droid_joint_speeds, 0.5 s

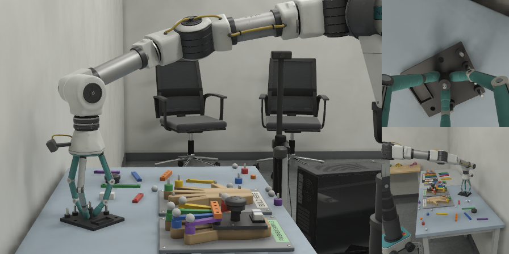R joints 82 38 -109 38 -75 69 -48, 682 -394 20, 0 0 -100, -69 -72 0, 16, tips 0 -16 198, 12 7 198, -11 7 198. Torso joints 387. Base. Camera 1352 867 458, -60 -78 -16, -79 61 0

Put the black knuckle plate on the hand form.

[0.31, 0.12, -0.10, 0.25, 0.01, 0.18, 0.11, 0.99, 0.000, 0.000, 0.000, 0.000, 0.000, 0.000, 0.000, 0.000, 0.000, -0.002, 0.000, 0.000, 0.000]
